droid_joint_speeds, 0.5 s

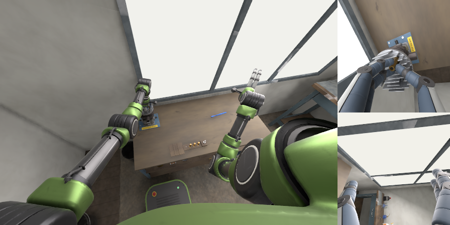R joints 40 10 121 0 -81 0, 548 -615 535, 77 -64 0, 0 0 100, 126, tips 0 -87 139, 12 86 140, -12 85 140. L joints -19 52 34 -5 -109 -8, 704 15 274, 27 -10 -96, -85 44 -28, 1, tips 0 11 144, 12 -8 146, -12 -4 146. Torso joints 834. Base. Camera 106 -18 1028, 56 -12 -82, -22 -98 0

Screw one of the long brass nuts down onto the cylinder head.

[0.00, 0.00, 0.00, 0.00, 0.00, 0.00, 0.00, 0.000, 0.000, 0.000, 0.000, 0.000, 0.000, 0.000, 0.000, 0.000, -0.14, -0.12, 0.19, -0.90, 0.50, -1.84, 1.00, 0.000, 0.000, 0.000, 0.000, 0.000, 0.000, 0.000, 0.000, 0.000, 0.000, 0.000, 0.000, 0.000]
